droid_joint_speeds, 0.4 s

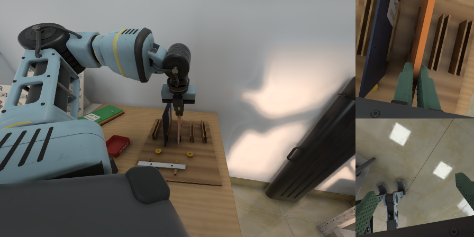R joints 10 127 32 104 123 -85 31, 472 -372 186, 0 0 -100, 0 -100 0, 110. L joints 25 119 22 123 -81 83 -87, 440 418 169, 22 27 -94, 78 -63 0, 8. Torso joints 287. Base. Head 56 33. Camera 200 74 408, 47 70 -54, 83 -56 0

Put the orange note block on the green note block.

[0.00, 0.00, 0.00, 0.00, 0.00, 0.00, 0.00, 0.00, 0.18, 0.26, 0.25, -0.48, 0.45, 0.34, -0.37, 1.00, 0.000, 0.000, 0.000, 0.000, 0.00, 0.00]
